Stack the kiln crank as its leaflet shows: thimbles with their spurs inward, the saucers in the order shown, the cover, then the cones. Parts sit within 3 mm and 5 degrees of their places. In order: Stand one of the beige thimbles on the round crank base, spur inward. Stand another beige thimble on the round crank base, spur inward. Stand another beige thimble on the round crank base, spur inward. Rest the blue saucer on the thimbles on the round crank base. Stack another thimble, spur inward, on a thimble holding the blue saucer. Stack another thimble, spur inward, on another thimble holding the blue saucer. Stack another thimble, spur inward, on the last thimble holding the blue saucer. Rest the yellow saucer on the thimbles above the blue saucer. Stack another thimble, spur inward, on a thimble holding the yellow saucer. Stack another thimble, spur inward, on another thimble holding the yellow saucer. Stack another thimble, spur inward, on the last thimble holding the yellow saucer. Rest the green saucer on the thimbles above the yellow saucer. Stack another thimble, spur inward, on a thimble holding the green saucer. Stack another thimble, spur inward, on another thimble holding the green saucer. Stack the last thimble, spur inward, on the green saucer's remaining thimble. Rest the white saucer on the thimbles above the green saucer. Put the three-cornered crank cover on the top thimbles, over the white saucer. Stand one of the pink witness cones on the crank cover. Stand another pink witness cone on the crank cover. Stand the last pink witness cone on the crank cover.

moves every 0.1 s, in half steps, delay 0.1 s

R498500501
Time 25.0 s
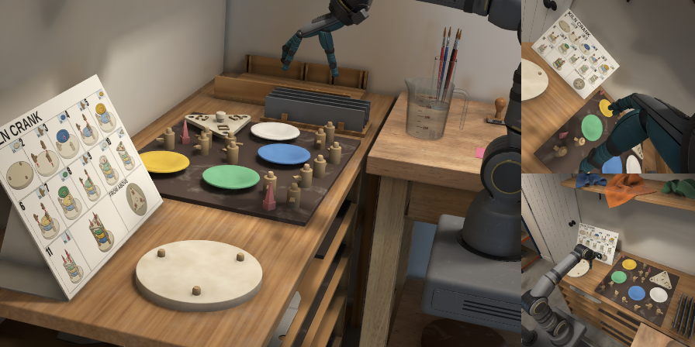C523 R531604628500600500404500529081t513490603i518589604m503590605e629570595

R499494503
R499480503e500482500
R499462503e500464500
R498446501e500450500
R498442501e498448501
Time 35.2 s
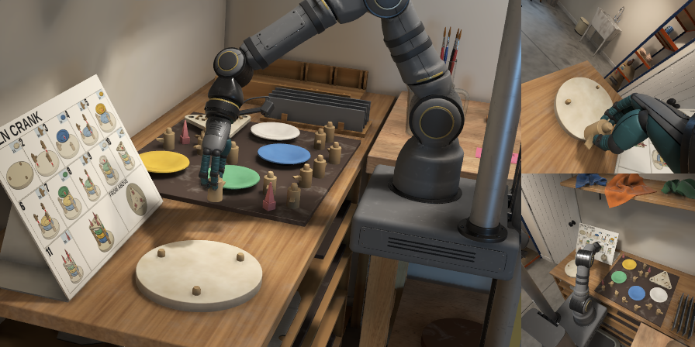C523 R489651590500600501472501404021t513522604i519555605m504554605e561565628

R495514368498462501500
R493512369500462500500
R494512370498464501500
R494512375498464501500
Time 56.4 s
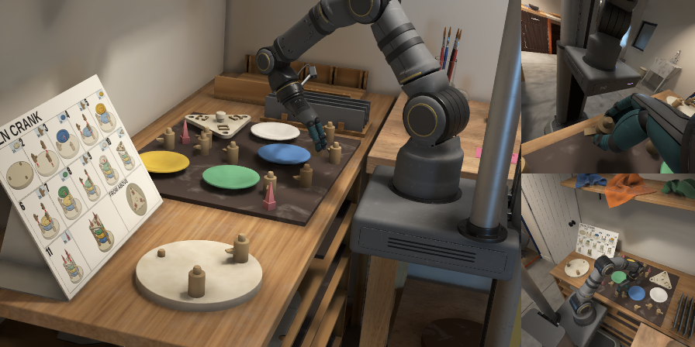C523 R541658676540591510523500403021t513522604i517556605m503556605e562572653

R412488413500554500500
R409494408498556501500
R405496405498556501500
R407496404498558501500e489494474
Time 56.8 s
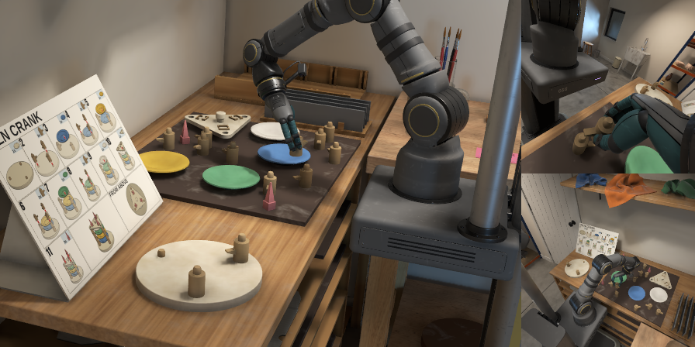C523 R528655662541591499496501400021t513522604i517556605m503556605e561572651

R407496404498558501500
R410496405501558502500
R410498405501556502500
R416504399501552502500
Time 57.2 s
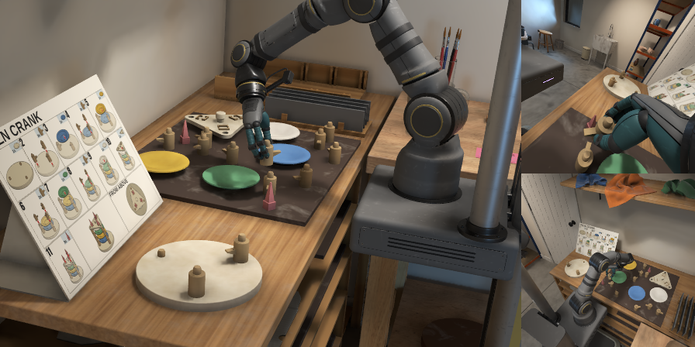C523 R512654645538591485462501407021t513522604i517556605m503556605e559571646

R421510393498546501500
R428514392498540501500
R430518388499536503500
R432520387501536502500
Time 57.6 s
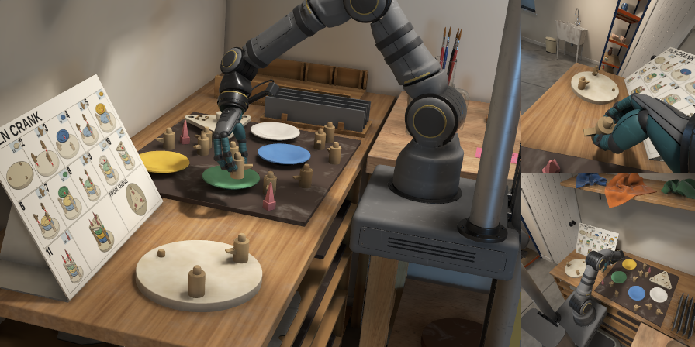C523 R497656626533591475438501422021t513522604i517556605m503556605e558570641

R435522385501534502500t503516495m500495498
R435522385501534502500
R435522385499534503500
R433522386499534503500
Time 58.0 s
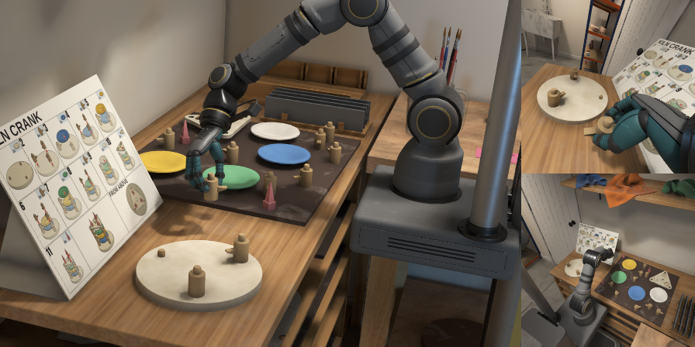C523 R485659605527591469423501436021t514522604i517556605m503556605e554571635

R433522386501534502500
R435520389501534502500
R440518396501532502500t500515496e473528439
R454514420499526503500e478524448
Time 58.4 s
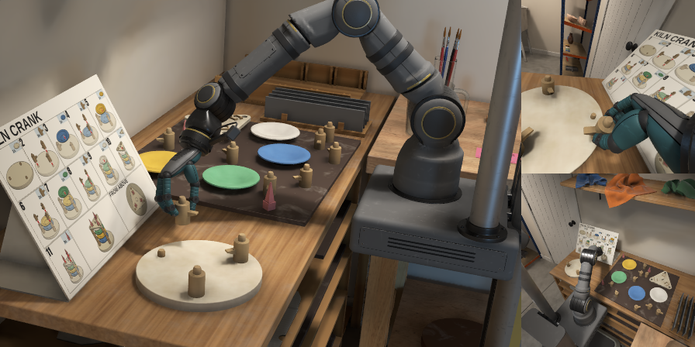C523 R472663582519591464411501455021t514522604i517556605m503556605e547577624

R470510446499518503500
R484506474
hold
hold
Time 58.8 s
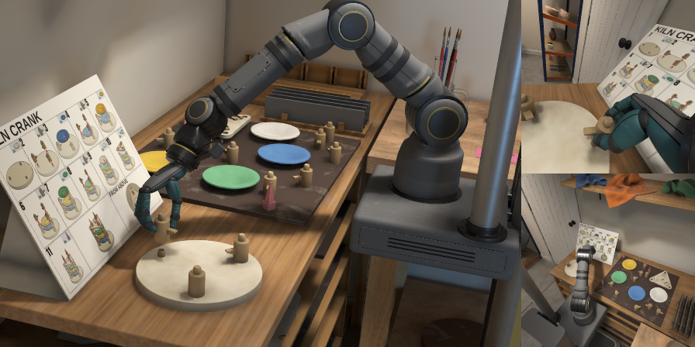C523 R467665573515591462407500464021t514522604i517556605m503556605e546579619

hold
hold
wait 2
R501508502501498502500
R503518501502496503500
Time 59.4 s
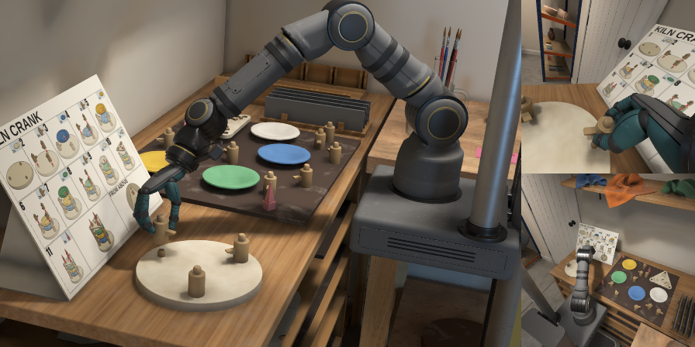C523 R466665573514591462406500465021t514522604i517556605m503556605e545579619

R503526501502496503500
R501526502502496503500
R499522503501498502500
R499520503
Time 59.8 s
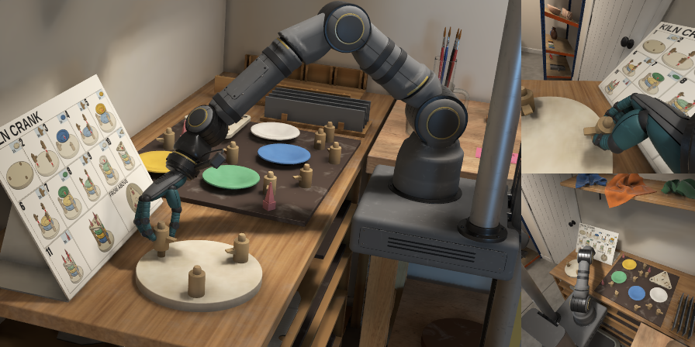C523 R467669572513592464407499462021t513522604i517556605m503556605e544581620

R501516502
R501512502
R501508502
Rt500516496m501495499
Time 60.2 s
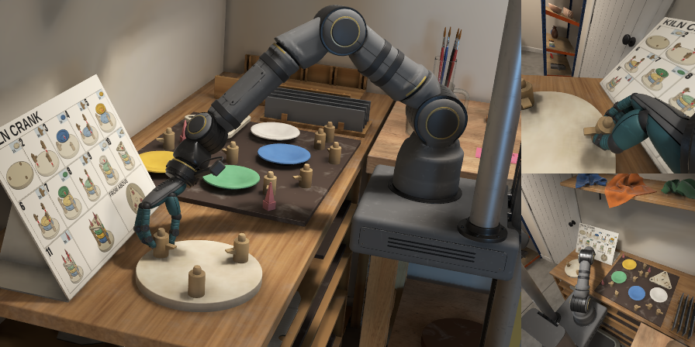C523 R467673572513592464408499462021t513522604i517556605m503556605e542583621

hold
hold
Rt500508498i500494499m500497499
Rt500500499i500499500m499500500
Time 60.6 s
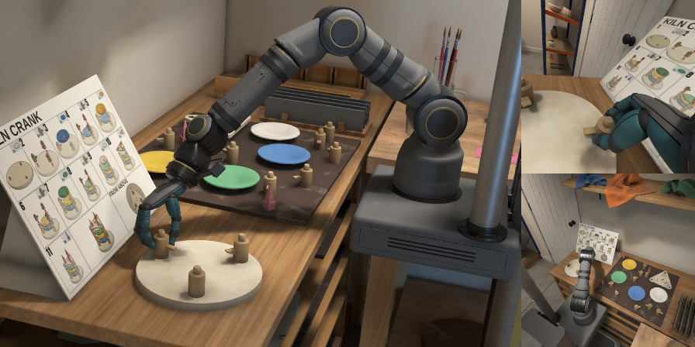C523 R467673573513592464407498462022t513521604i518557606m503556605e542583621

Rt500499500i500501500m500501500
Rt500499500i500502500m500502500
Rt500498500i500502500m500502500
Rt500498500i500503500m500503500
Rt500496500i500504500m500504500
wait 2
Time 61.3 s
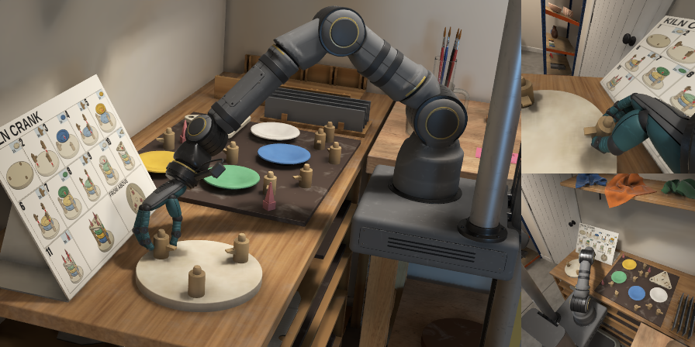C523 R467673572513592464407499462031t513518604i518561606m503561605e542583621

Rt499499500
R499480503t499497500i500503500m500503500
R501446506
R507426519503498498500t500506500i500493500m500494500
R516426542506496494500t500506500i500493500m500494500
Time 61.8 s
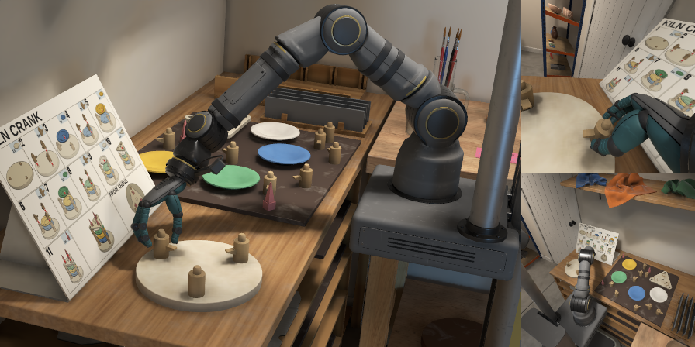C523 R467670573513592464407498462037t513514604i518564606m503564606e543581621

R528446570511494491500i500493500m500494500
R537470597516492488500t500504500m500496500
R546488615520490486500t500504499i500495499m500498499
R548498623520488483500t500501500i500499500m500499500
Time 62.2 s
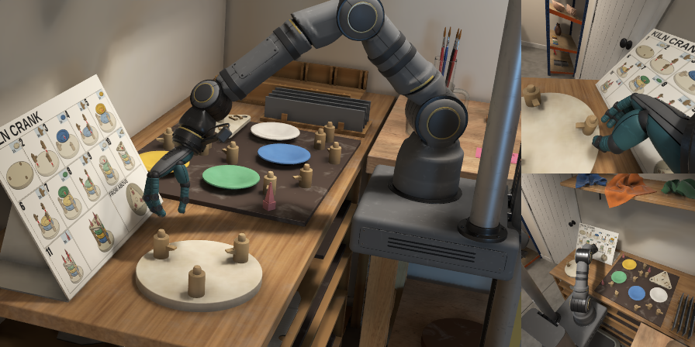C523 R471660583518594470409504459024t513520604i518557606m503557606e551573621

R547500624520488483500t500501500
R547502624520488483500i500501500
R548502623523488484500
R549502624523488484500
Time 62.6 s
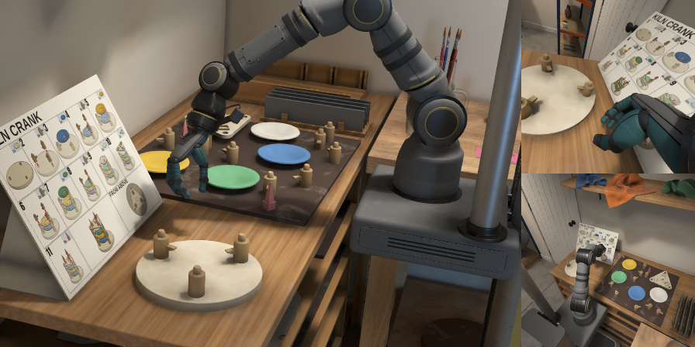C523 R480659605528594483413518455021t513522604i518555606m503556606e554570625

R549500624523488484500
R549502624521488485500e506496513
R548502623521488485500
R548502623521488485500
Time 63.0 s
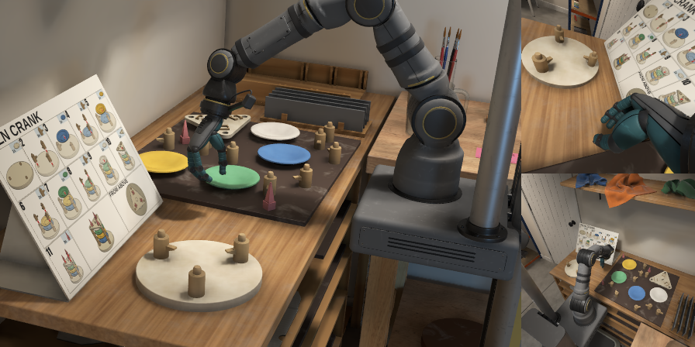C523 R489660627537593498418532452020t513523604i518555605m503556606e557568629

R548502623521488485500
R548502623523488484500
R550502622523488484500
R547502621522488487500
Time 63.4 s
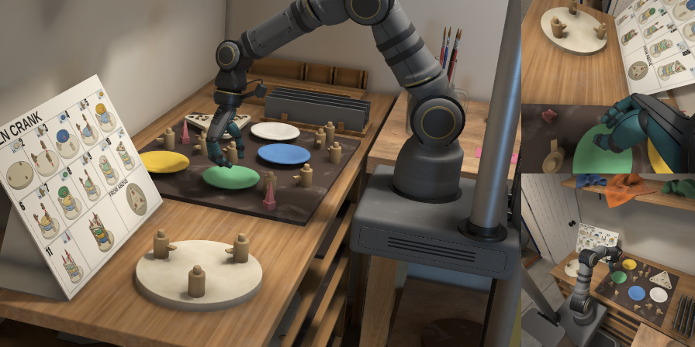C523 R498660649545588512425545451020t513523604i518555605m503556606e557568632

R547506621522490487500
R541514618522490487500
R533526613521490488500
R524538605519490489500
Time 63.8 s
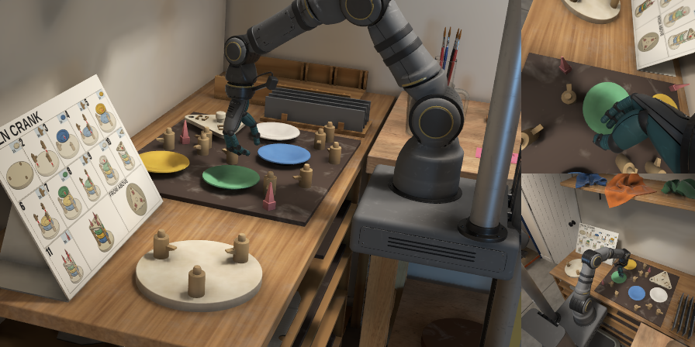C523 R507661673552581529433559454020t513523604i518555605m503556606e555571637

R515542587515492491500
R508536560512494493500
R503522536
hold
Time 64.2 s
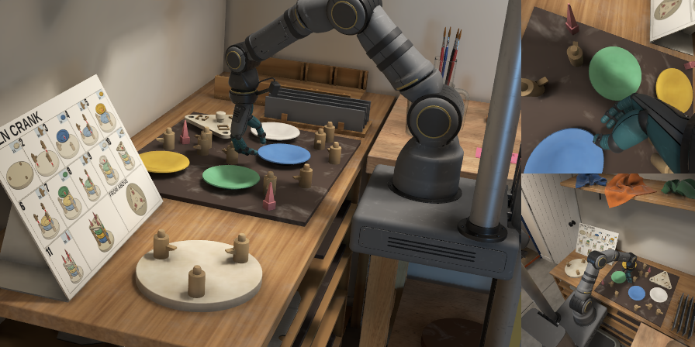C523 R510667687554575537439566456020t513523604i518555605m503556606e551576641

hold
hold
hold
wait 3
R501514502
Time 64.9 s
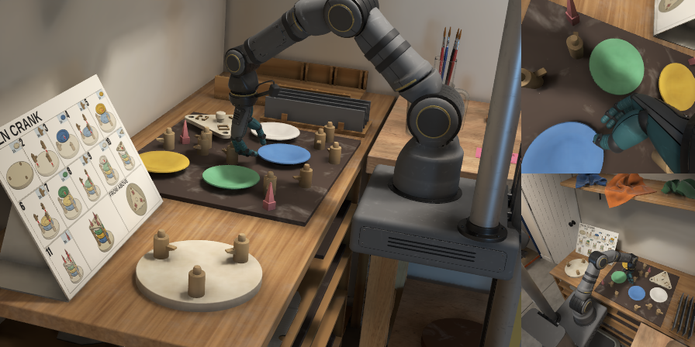C523 R510669689555575538439567457020t513523604i518555605m503556606e550577642

R501528502502498499500
R504538502
R507536503
R513524511e494508501
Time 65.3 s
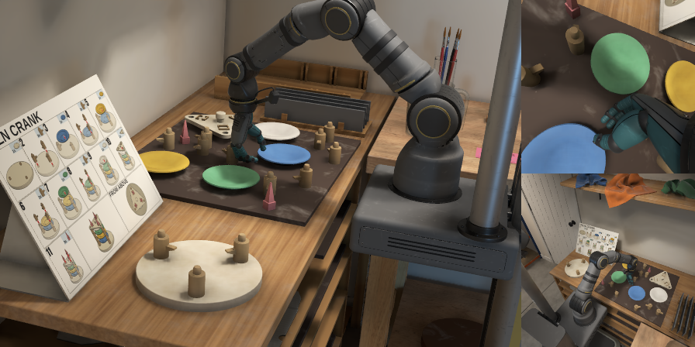C523 R510673689555574539440567457020t513523604i518555605m503556606e549578642

R522512517
R529502520
R530498522
R526498519
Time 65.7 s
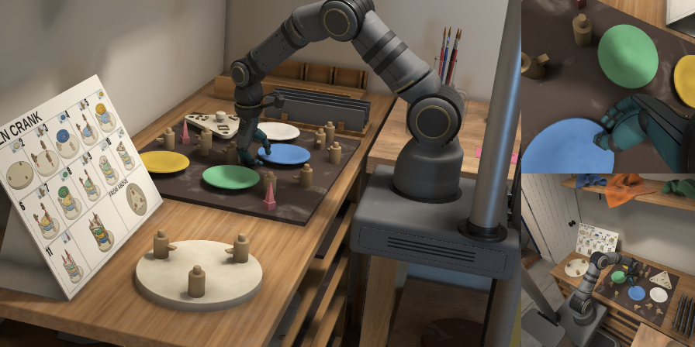C523 R514676692554574539440567457020t513523604i518555605m503556606e548579643

R521500515
R512500509
hold
hold
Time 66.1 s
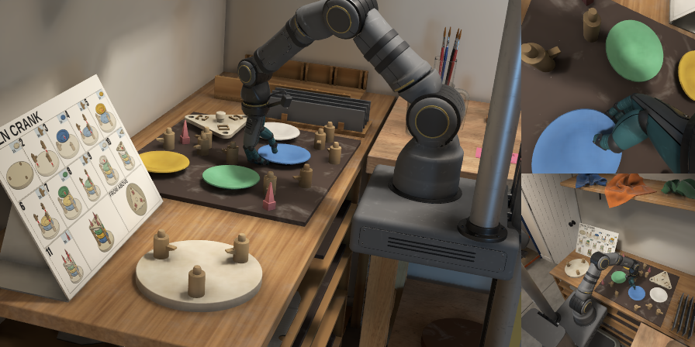C523 R517676694554574539440567457020t513523604i518556605m503556606e550578644

Rt500503500i500499500m500497500
Rt500505500m500494500
hold
Rt500504500m500494500
Rt500504500m500494500
Rt500504500m500494499
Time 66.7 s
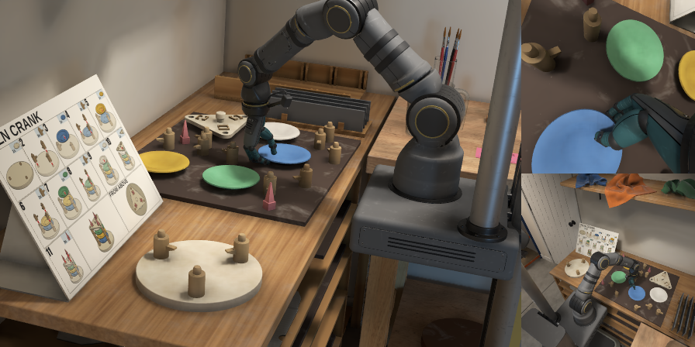C523 R517676694555574539440567457013t513527604i518555606m503550606e550578644

Rt500504500m500499499
Rt500504500
Rt500504500
Rt500505500
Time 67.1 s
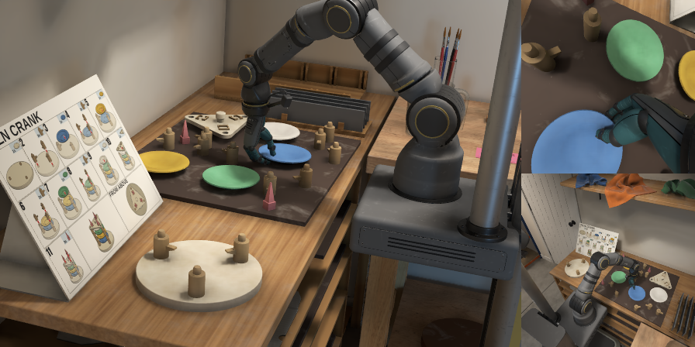C523 R517676695555574539440567457007t513532605i518555606m503548605e550578644

Rt500502500i500499500
Rt500506497i500494498m501496498
Rt501512494i500490497m501493497
Rt501516493i499489497m501492497
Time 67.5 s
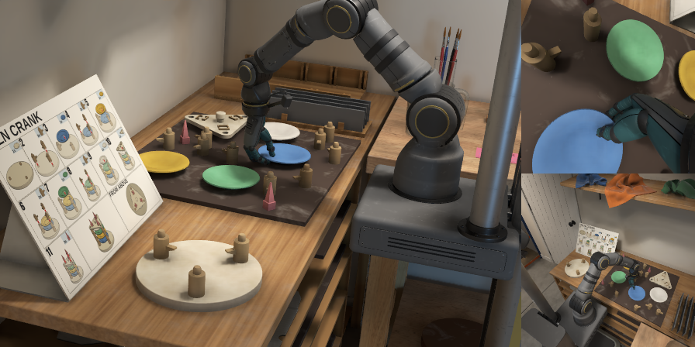C523 R517676695555574539440567457004t513534605i518554605m503549605e550578644

Ri499492497
Ri499494498
R501502502t502515493
R501504502
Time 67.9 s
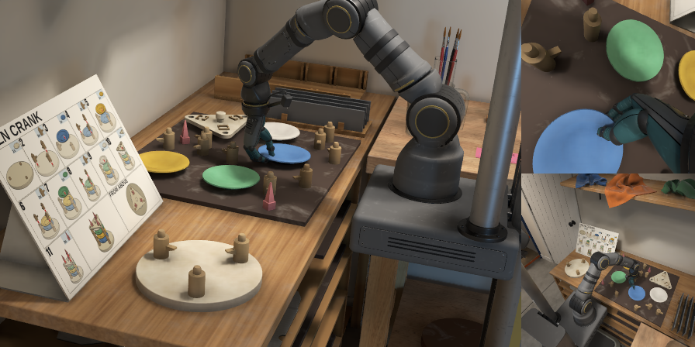C523 R517676695555574540440567457001t513535604i517549604m504547605e550578644

R500504500m500494497
R500504500
R500504500
hold
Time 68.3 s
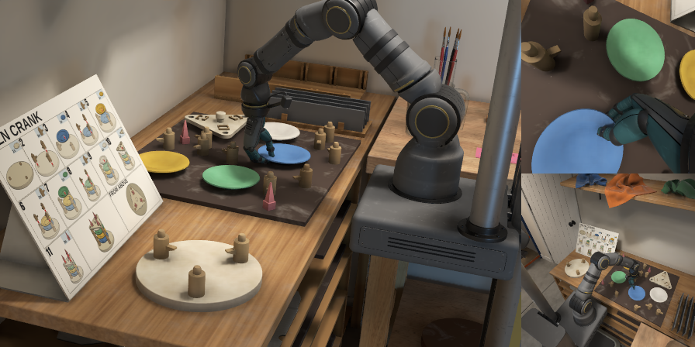C523 R517676695555574540440568457001t513535604i517550604m504547605e550578644

hold
hold
R500490500503502493500
R500480500510502485500
R497466499515502479500
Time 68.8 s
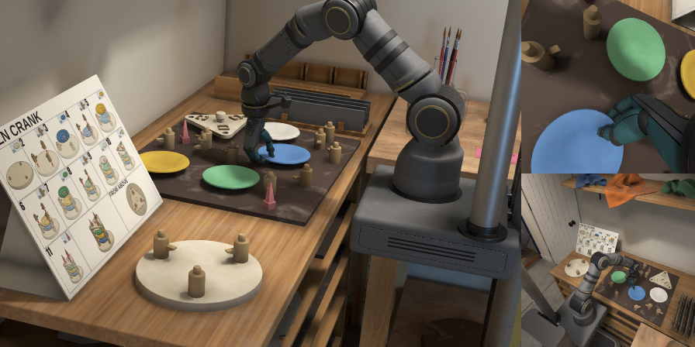C523 R517676694555573540441568457001t513535603i517550604m504547605e549578644

R497458499518502475500
R497444499516502476500
R497434499514502480500
R494426490509504488500
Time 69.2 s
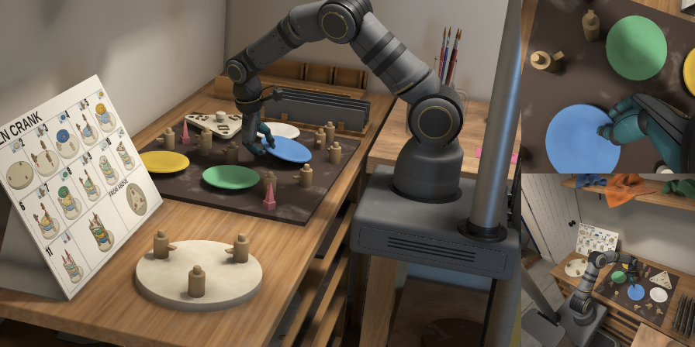C523 R517667695566559546451581466000t515535603i517549604m504546604e547579638

R493428476505510492500
R485446455500520496500
R479468434498530497500t499514494i501495499
R473486416496540498500
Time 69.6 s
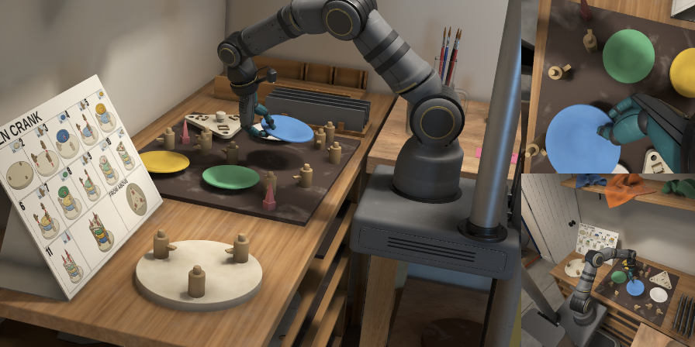C523 R516657691571555544453583471000t515535603i517549604m504546604e548576636

R469496406497544499500
R470500404497546499500
R469502402496546498500
R470502404495546499500e488512472
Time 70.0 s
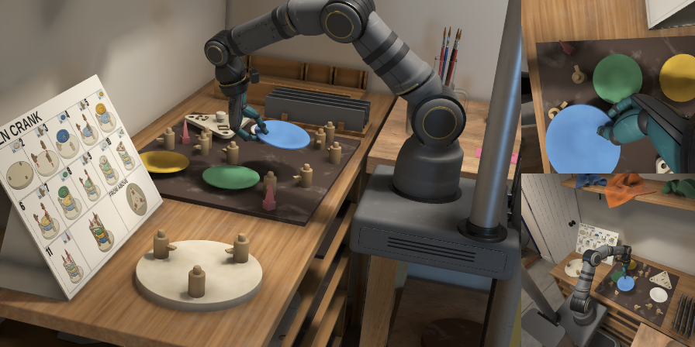C523 R511655674580555524448583482000t514536603i518550604m504546604e547577632

R470502404495546499500
R470502404496546500500
R472502403497546499500
R472502403497546499500
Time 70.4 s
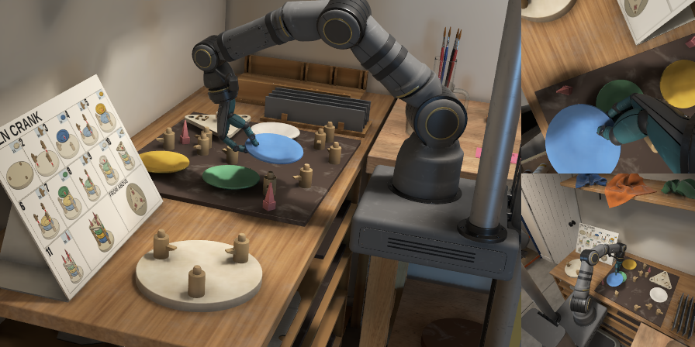C523 R506656656583555499445583495000t514536603i518550604m504546604e545579627

R473502404496546500500
R473502404496546500500
R473502404497546502500
R472502403497544502500
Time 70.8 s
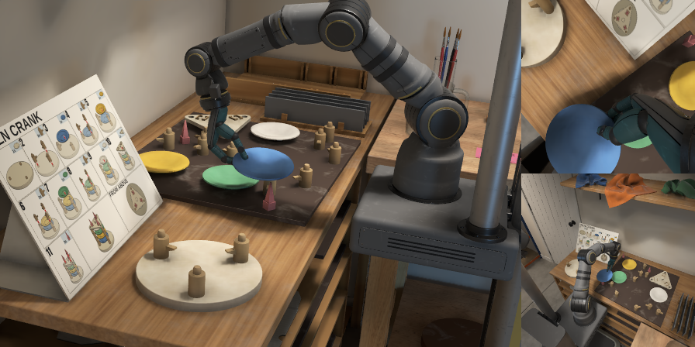C523 R501656638580555474445583509000t514536603i518550604m504546604e545579623

R472500403497544502500
R474500403497546502500
R474500403497546502500
R476500402497546502500
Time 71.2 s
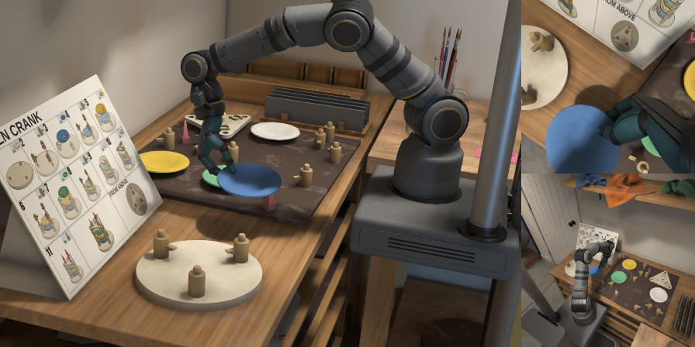C523 R495657619569555453449583523000t514536603i518550605m504546604e547578618

R474500403497546502500e512494465
R474502403497546502500
R474502403497546502500
R475502401497546502500t498514494
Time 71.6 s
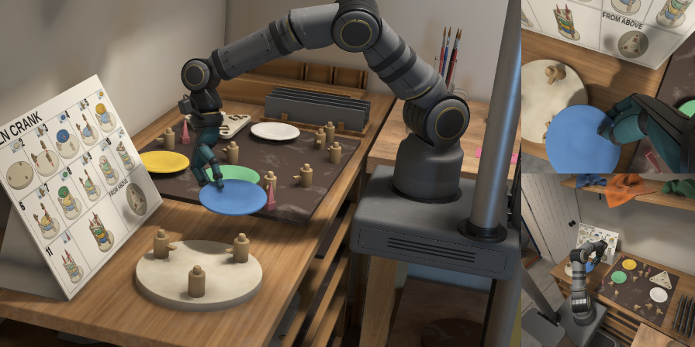C523 R490657601552555435456583535000t514536603i518550605m504546604e549576612

R476500402497546502500
R477504408498542504500
R481510418498538504500
R486520438499528503500
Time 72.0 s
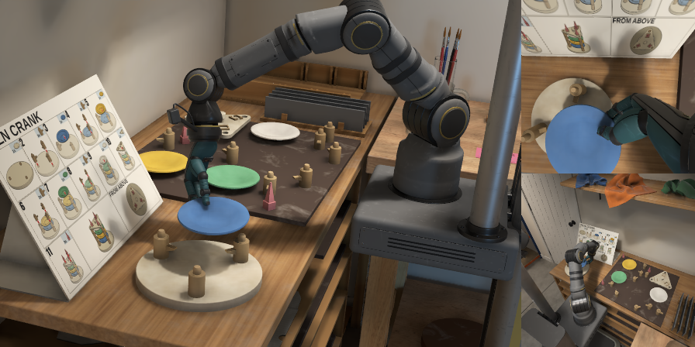C523 R485658583532555422466583545000t514536603i518550605m504546605e552576607

R490528460498520501500
R496528481
R497520495
R501510502
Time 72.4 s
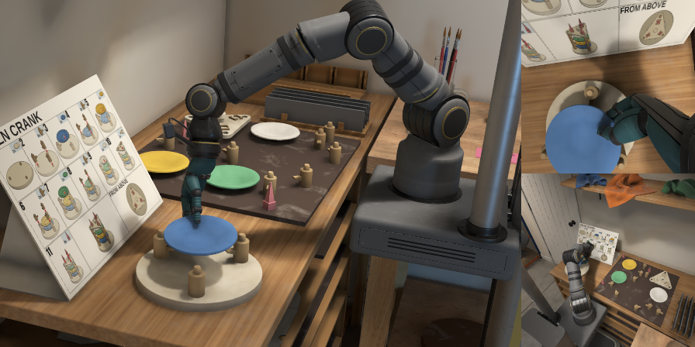C523 R482662573520554418472583549000t514536603i518550605m504546605e552577603

hold
hold
hold
hold
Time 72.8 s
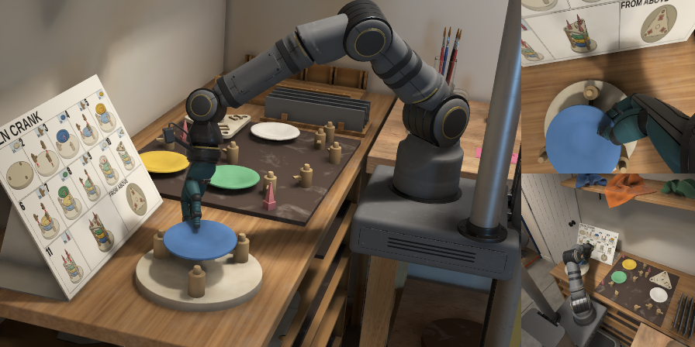C523 R482664573520554418472583548000t514536603i518550605m504546605e551578603

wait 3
R499518503
R500534504
R502542503
R502534503
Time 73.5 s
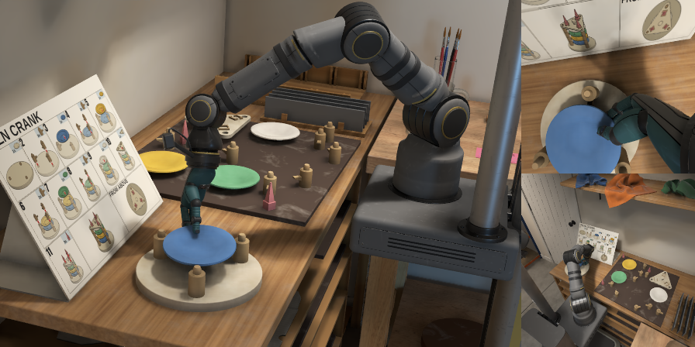C523 R482667574520554418472583548000t514536603i518550605m504546605e550579603

R501526502
R501520502
hold
hold
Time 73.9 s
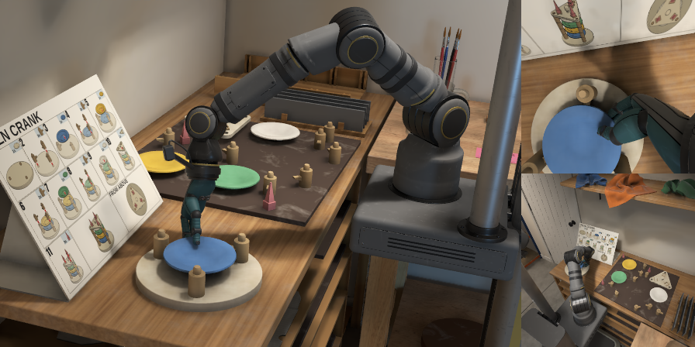C523 R482672573520554418472583548000t514536603i518550605m504546605e548581602

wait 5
Rt499507497i500498499m500497498
Rt500499500i500499500m500499500
Ri500501500m500501500
Rt500499500i500502500m500502500
Rt500499500i500503500m500503500
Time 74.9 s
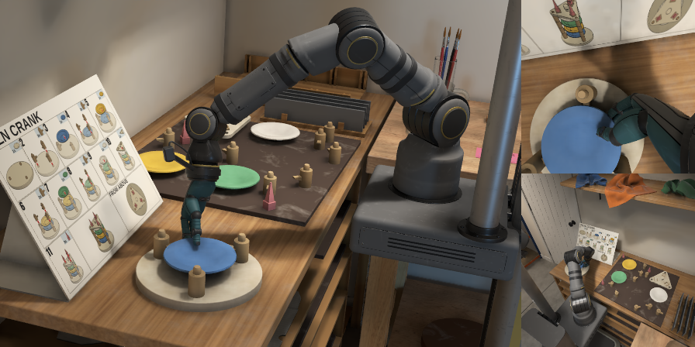C523 R483673574520554418472583548003t514533604i518551605m504547605e548581602

Rt500498500i500503500m500503500
Rt499492500i500505500m500506500
Ri500503500
Ri500501501m500504501
Rt500497501
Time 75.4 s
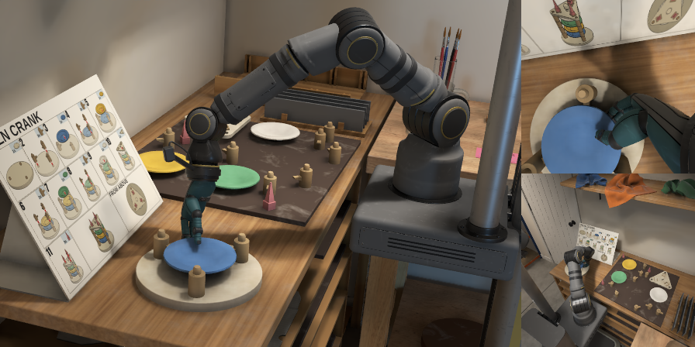C523 R483673573520554418472583548014t513528604i518555604m504553605e548581602

hold
Rt500499500
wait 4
R499498503
hold
hold
hold
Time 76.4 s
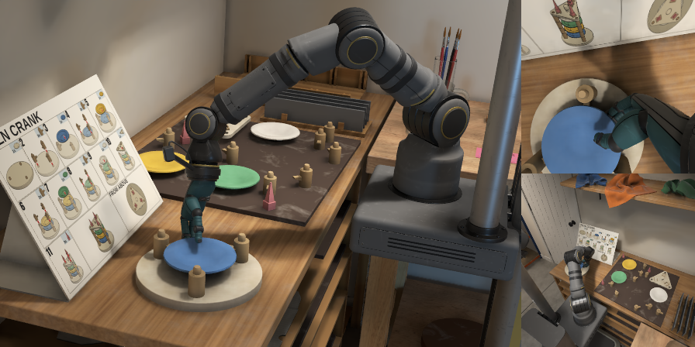C523 R482672574520554418472583548018t513524604i518555605m504555606e548581602

R499498510
R496498521
R494496532
R492496537
R494496532e496502505
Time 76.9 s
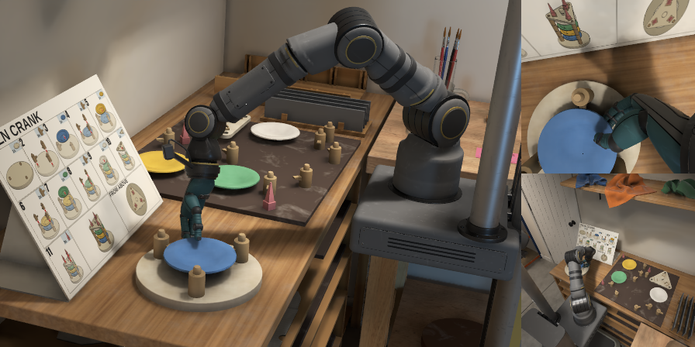C523 R482672576519554418472583548018t513524604i518555605m504555606e548581603

R496494528
R497474518
R498452513500498500500
R500436512501490502500
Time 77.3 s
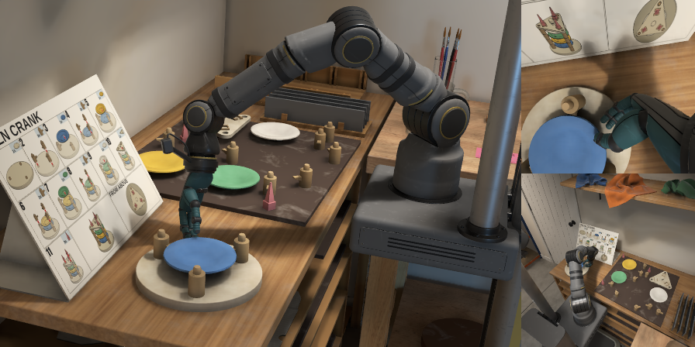C523 R481670581520554418472583548018t513524604i518555605m504555606e548580605

R504436514503480505500t500497501i499503500m500503500
R507452519504466507500t500491501i499508500m500509500
R510470524505454509500t500490500i500510500m500510500
R512488528506446510500
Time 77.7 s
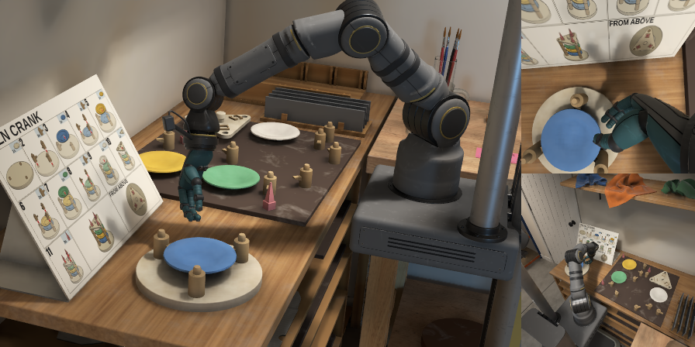C523 R481660583526556422465581546024t513522605i518558606m504558606e550577606

R512494528506442513500
R514496527506442513500t500498500
R514494527504440514500
R516494526501440513500
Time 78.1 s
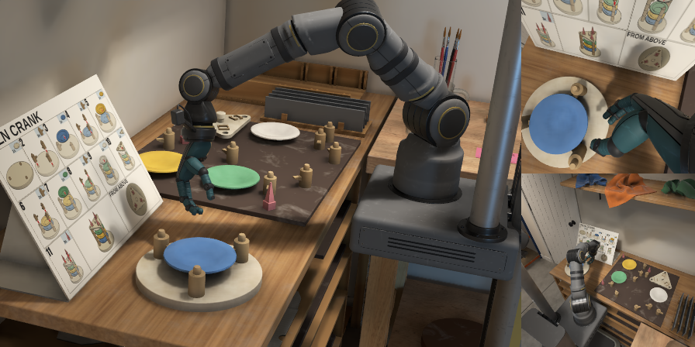C523 R484659588547561436445577534038t513514604i518565606m504565606e550577609

R515496528499442514500
R515496528498442513500
R515496528497442514500
R516496526497442514500e501498509
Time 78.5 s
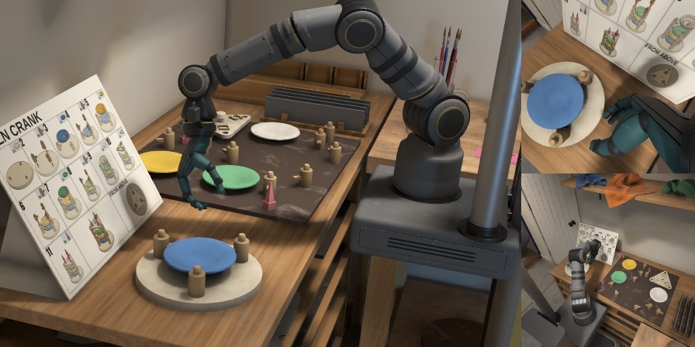C523 R487658594561566457430571511039t513513605i518565606m504565606e549576611

R517496525494442513500e502496508
R518496526493442511500
R518496529493442511500
R518496529492442510500
